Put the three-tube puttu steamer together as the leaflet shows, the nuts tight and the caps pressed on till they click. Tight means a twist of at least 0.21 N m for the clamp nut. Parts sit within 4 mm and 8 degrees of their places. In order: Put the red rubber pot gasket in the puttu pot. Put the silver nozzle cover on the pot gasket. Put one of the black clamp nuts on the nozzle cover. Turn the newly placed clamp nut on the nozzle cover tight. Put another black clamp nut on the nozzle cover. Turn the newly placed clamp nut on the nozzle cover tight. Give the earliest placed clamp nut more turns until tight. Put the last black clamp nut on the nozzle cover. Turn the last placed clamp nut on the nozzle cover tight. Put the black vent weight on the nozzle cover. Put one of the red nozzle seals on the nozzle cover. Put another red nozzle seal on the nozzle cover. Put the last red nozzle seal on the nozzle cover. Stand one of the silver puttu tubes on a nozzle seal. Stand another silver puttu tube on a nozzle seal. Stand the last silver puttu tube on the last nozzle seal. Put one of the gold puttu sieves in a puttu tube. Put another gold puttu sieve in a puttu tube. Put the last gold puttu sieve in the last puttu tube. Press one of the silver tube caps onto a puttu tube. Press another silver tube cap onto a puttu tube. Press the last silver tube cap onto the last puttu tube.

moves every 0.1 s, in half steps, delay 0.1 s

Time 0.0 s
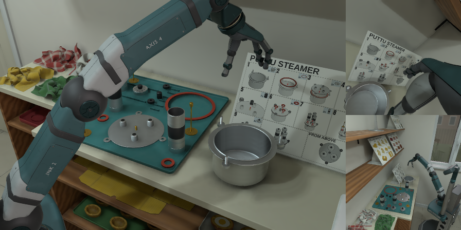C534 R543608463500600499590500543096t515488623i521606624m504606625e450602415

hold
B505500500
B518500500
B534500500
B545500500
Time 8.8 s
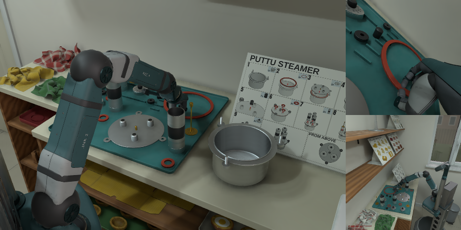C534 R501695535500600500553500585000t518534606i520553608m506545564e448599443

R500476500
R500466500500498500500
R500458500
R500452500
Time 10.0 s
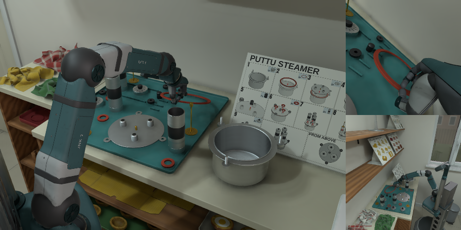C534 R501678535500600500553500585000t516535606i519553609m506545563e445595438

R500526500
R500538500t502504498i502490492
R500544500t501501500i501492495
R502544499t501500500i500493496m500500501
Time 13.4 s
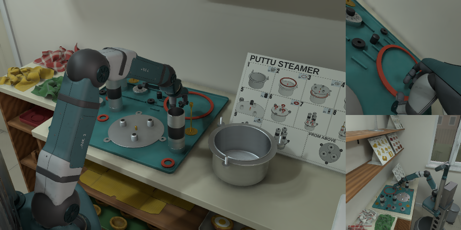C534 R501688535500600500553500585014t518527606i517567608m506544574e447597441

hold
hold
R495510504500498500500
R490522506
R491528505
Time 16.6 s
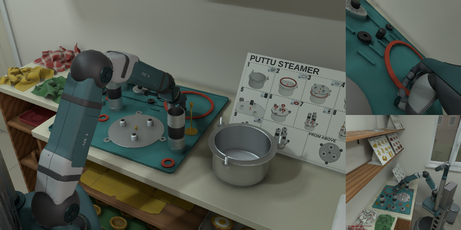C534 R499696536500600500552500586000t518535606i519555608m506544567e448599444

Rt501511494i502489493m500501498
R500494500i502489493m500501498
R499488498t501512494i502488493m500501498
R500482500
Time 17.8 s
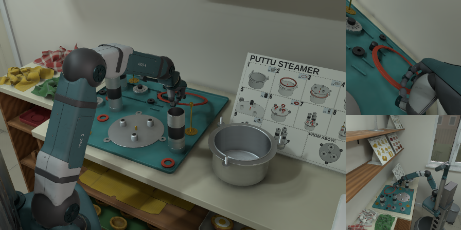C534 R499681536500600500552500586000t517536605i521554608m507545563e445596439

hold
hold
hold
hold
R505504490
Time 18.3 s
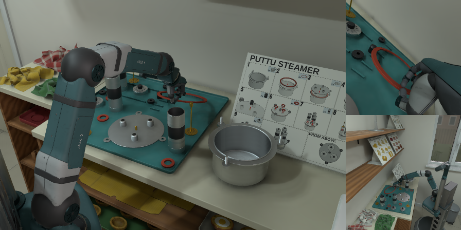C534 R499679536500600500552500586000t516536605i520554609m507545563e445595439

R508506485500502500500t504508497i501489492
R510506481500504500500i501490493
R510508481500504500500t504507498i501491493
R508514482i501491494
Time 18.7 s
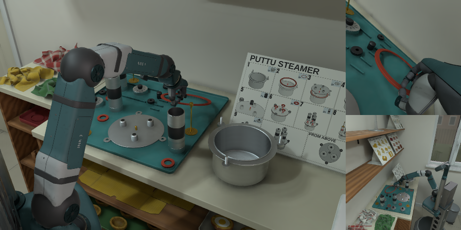C534 R500680534500600500553500585000t517536605i519554609m507545563e445595438

R507524483500502500500t502507498
R502532487i502492495
R502536490t501507497
R501538492
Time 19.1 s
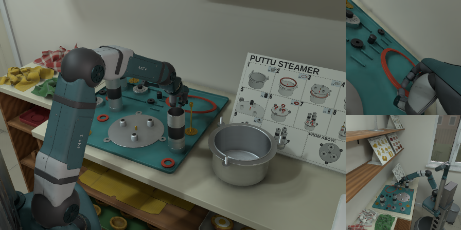C534 R501686530500600500554500584000t519535607i519554608m507545563e445595437

R501538492
R501538492500502500500
R499534493
R499522496
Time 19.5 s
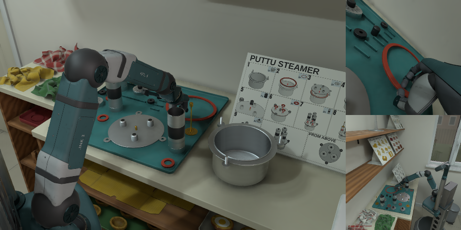C534 R501693529500600500555500584000t519534607i520554608m507545563e447596439

hold
hold
Ri501493496
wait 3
R497500503
hold
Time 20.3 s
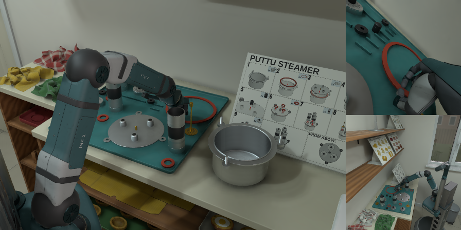C534 R501695528500600500555500584000t520534607i520554608m507545563e447596439

hold
hold
Rt500504498i500497498
Rt500499500i500499500
Rt500498500i500502500
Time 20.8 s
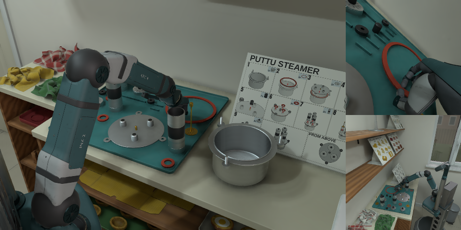C534 R501695529500600500555500584001t520534607i520554608m507545563e447596439

Rt500496500i500504500
Rt499491501i499513500m500499503
Rt498494500i498511500m500499506
Rt498498499m500500506
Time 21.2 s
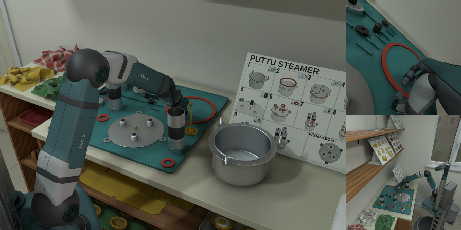C534 R501695529500600500555500584008t519529608i520560608m507545564e447596440

Rm500500506
Ri499501500m500500505
Rm500499504
hold
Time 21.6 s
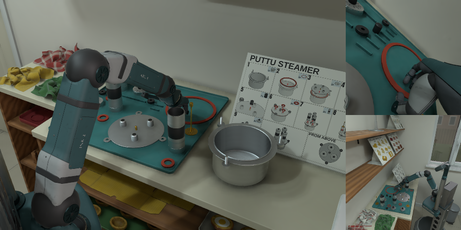C534 R501695529500600500555500584014t517526607i518567608m507544572e447596440

hold
R497502497
R496504495
R496508495500498500500
R499510498
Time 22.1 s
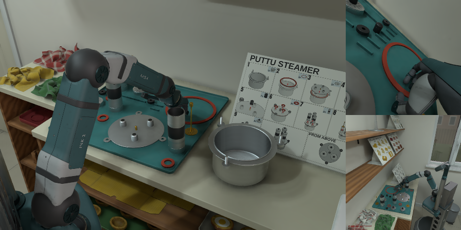C534 R500696528500600500555500584013t517526607i517567608m507543574e447596439

hold
R500502500
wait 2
Rt500505499i500495500
Rt500505500
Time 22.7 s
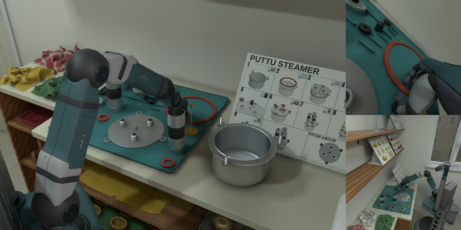C534 R500697528500600500554500584013t517527607i517567607m507543574e447596440

hold
Rt500502500i500495500
hold
R500502500t500502500i500495500
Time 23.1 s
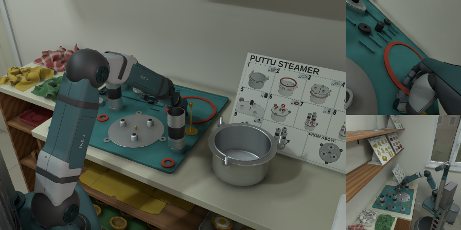C534 R500697528500600500554500584005t517532606i518561608m507543574e447596440

Rt500503500i500495500
Rt500503500
Rt500503500i500495500
Rt500503500i500501500
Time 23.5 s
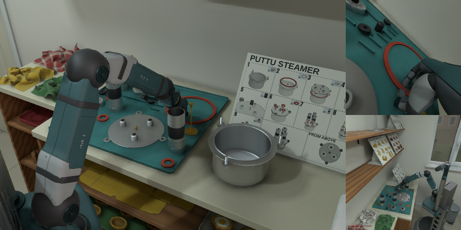C534 R500697528500600500554499584000t517535607i518557608m507543574e447596440

R499504498t500499499i500499499
Rt501501498i501497498m500500498
Rm500500497
Rm500500497
Rt500502499i500497499m500500497
Rm500500497
Rm500500497
Rt500503499i500496499m500500497
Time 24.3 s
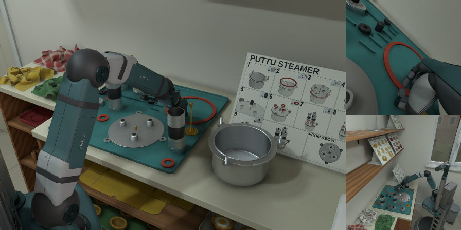C534 R500697528500600500554500584000t518535606i519556607m507543569e447596440

Rt501504499i501495499m500501498
R502498499i501495498m500501500
R500492497t500506498i501494498
R502486499t500507497i501493497
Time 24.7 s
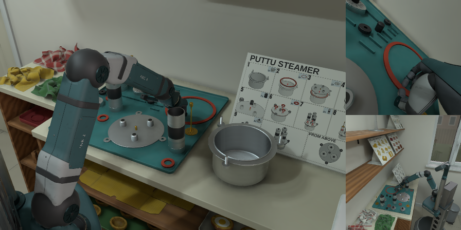C534 R500697528500600500554500584000t518535606i519556608m507544567e447596440

R500482500500500500500
R500476500t501509496i502492496m500500499
R500466500
R500456500t501510495i502490494
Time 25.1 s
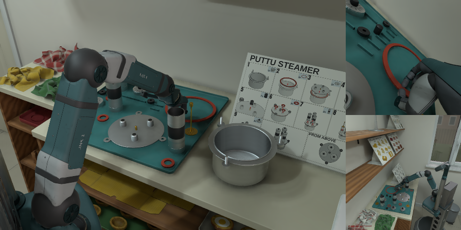C534 R500694528500600500554500584000t517535606i519556608m507544567e446595438

R500452500
R500452500t502510495i501489493m500500499
R500456500
R500468500t501511495i499488492m500500498
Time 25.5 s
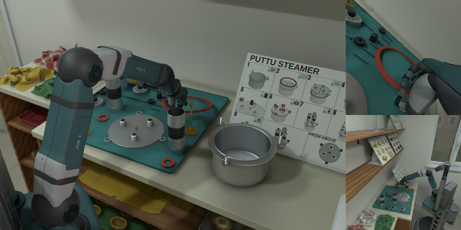C534 R500684528500600500554500584000t518536606i522556609m507544566e444593435

R498484501
Rt502512494i498487490m500501498
R500500500
hold
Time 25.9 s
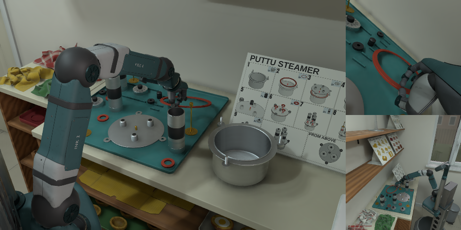C534 R500680528500600500554500584000t517536606i521556610m507545564e443593434

hold
R500488500
R500476500
R500470500
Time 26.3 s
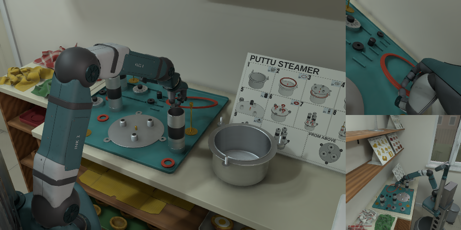C534 R500679528500600500554500584000t517536606i518557610m507545563e443592433

R500470500
R500472500
R500476500
R500484500
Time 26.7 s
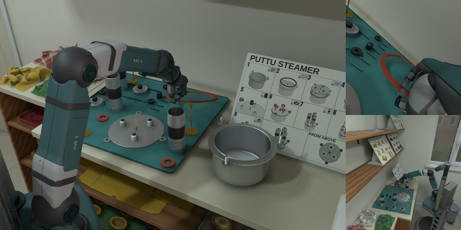C534 R500673528500600500554500584000t517536606i518557610m507545563e442592432

hold
hold
hold
R504474489503504500500
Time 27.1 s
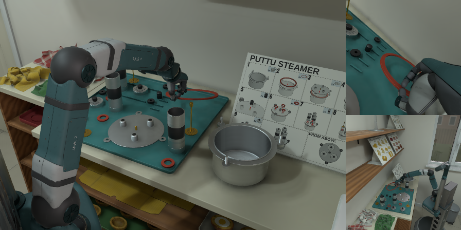C534 R500671528500600500554500584000t517536606i518557610m507545563e442591431

R507448478507508499500
R509430468511510498500t503511495
R509428465511512498500
R511426461511512498500
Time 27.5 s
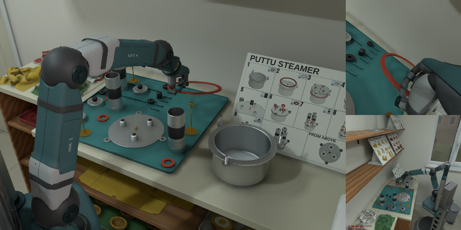C534 R501660524501600506559495581000t517536606i518556610m507545563e439589426

R511428455510512499500
R512432450510514499500
R512438444509514498500
R513448436507514499500
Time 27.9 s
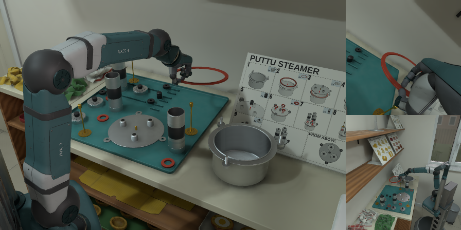C534 R504646515503599513566488574000t517535607i518556609m507545563e433586416

R515458429504516499500
R516472422503516500500
R518484418501518502500
R522496416501518502500
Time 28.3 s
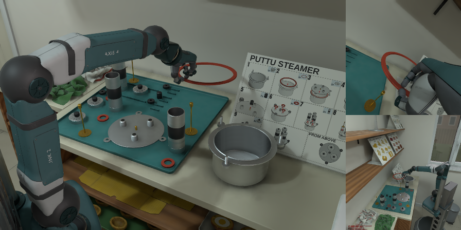C534 R506638500505598517574485565000t517535607i518556609m507545563e426585406

R527504418502518499500i504486489
R532514421503520497500
R536520423503520497500
R539528426505520496500
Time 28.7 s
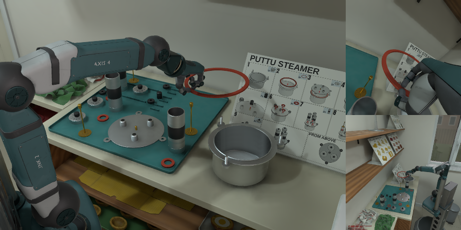C534 R510639486507598518582484556001t517535607i518556609m507545563e419585399

R541534429503520495500
R543538430503520495500
R543542433503520495500
R537548436505518493500
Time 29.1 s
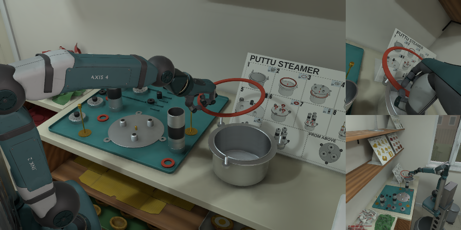C534 R519647470513597520589479541001t517535607i519555608m507545563e415585398

R532552440505518493500
R523550448503514495500
R514544461502510496500
R506528476
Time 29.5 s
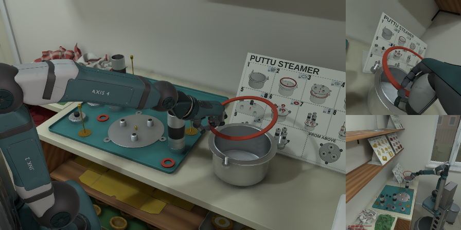C534 R525656460519596521592475531001t517535607i519555608m507545563e415585399

hold
hold
hold
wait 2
R502500499
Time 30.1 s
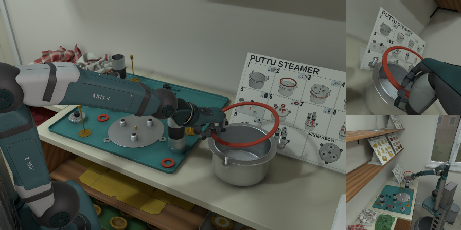C534 R525659457520596521592474529001t517535607i519555608m507545563e415585400

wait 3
R500502500498500504500i503488492
R501504502498502510500
R501504502496502511500t502511494
R501502502496502511500
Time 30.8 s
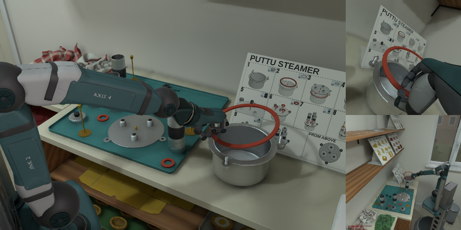C534 R526660457517597520593478529001t517535607i519555608m507545563e416585400

R498504501496502511500t502510495i502489493
R500504503496502511500
R500504503496502511500
R501504502496502511500i497489492
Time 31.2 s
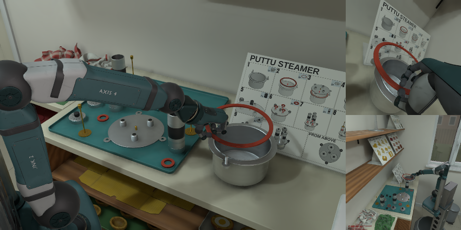C534 R525661458509598517595486528000t518535607i524555609m507545563e419585401

R500504500496502511500
R500504500496502511500
R500504503496502511500
R500504503498502510500
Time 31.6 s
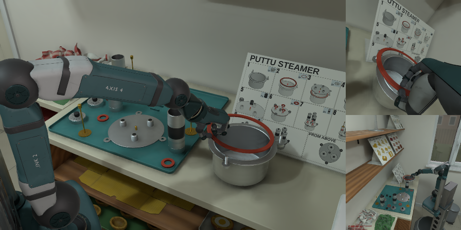C534 R525662458501599515596495527000t517535607i520555609m507545563e421585403

R500502500498502507500
R500500500
hold
hold
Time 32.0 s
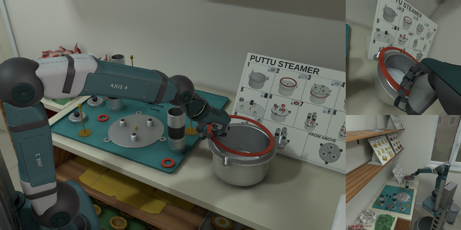C534 R525662458496599513597500526000t517535607i520555609m507545563e423585404

R502498496500500494500
R502496493502500493500
R501494492502500490500t503509495i501490492
R502494490502500490500t503509496
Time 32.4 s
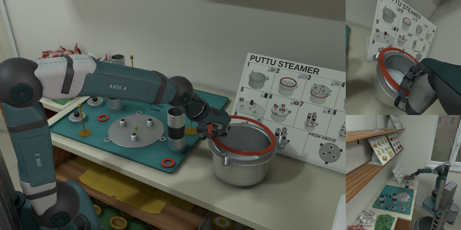C534 R525662457499599514597498526000t517535607i520555609m507545563e423585403

R503496492502500490500
R503500492502500493500
R502510493502500493500
R500520497
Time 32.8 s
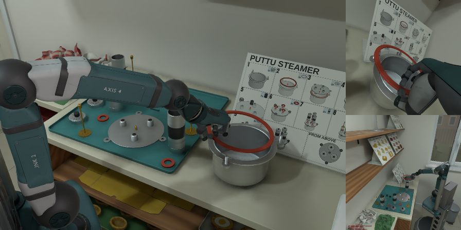C534 R526661456505599515596491526000t518535607i522555609m507545563e420585402

R500528500
R500528500
hold
R500506497
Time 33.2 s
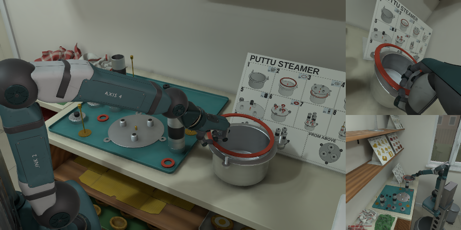C534 R526666456507599516596489526000t518535607i522555608m507545563e421585403

hold
hold
R502500496500502500500i499491494
R502500490t502507497i498493495
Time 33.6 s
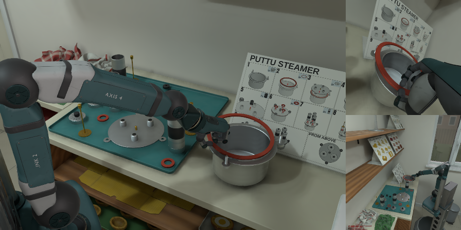C534 R526667455507599516596489526000t518535607i522555608m507545563e421585403

R502500487500504500500t502506497i498494495
R502500487t502505497i498495496
R503506492500502500500t501505498i500495497
R502512493
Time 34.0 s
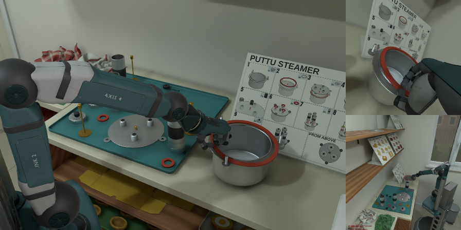C534 R526667454507598516596489524001t519535607i520555608m507545563e421585403

R502512496t501504498
Ri501496497m500500501
hold
Rm500499502
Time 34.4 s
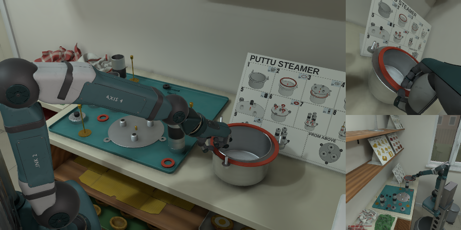C534 R527669453507599516597489524001t518534607i519555608m507545563e422585403

Ri500496498
R498498504
R498498510500498500500
R498500513m500500501
R496500511500498500500t500504498
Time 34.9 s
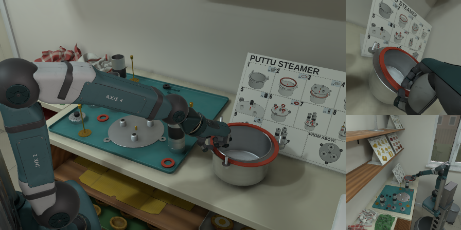C534 R526669453507599516597489524000t518534607i519555608m507544565e422585403

R497498508500498500500
R498498504
hold
hold
